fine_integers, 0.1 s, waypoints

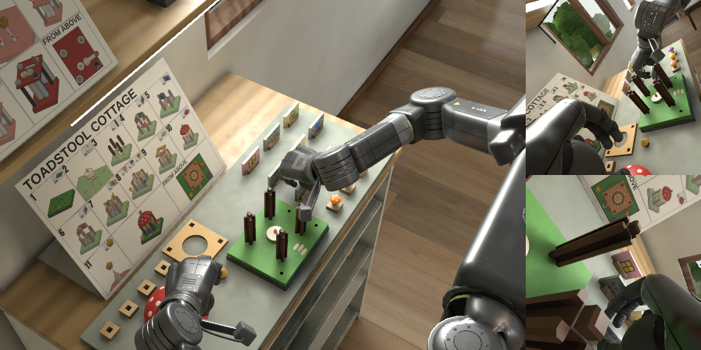R 467 -141 908, 0 -43 -91, 100 0 0, 21, tips 15 29 124, 23 65 125, 6 64 125, -10 40 67, -21 39 60. L 428 253 1042, 13 -28 -95, -40 86 -31, 30, tips 14 -24 124, 24 -69 125, 6 -69 125, -10 -40 66, -21 -39 59. Base. Camera 41 686 2014, 35 -55 -76, -84 -54 0
46676,-14082,90781,19787,19750,-4370,2060,1507,2908,12420,2347,6496,12532,599,6440,12544,-985,4001,6665,-2146,3912,5996,42820,25338,104226,-6553,29643,-4759,3015,1441,-2411,12443,2413,-6938,12502,587,-6915,12480,-976,-4009,6587,-2150,-3935,5939,0,0,0

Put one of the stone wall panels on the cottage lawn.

46723,-14030,90694,19781,19752,-4371,2039,1516,2837,12436,2356,6441,12552,598,6456,12551,-996,4034,6625,-2128,3914,6008,42839,25440,104249,-6558,29646,-4759,2919,1454,-2405,12445,2408,-6859,12501,585,-6921,12477,-980,-4005,6578,-2090,-3948,5889,-65,-5,0
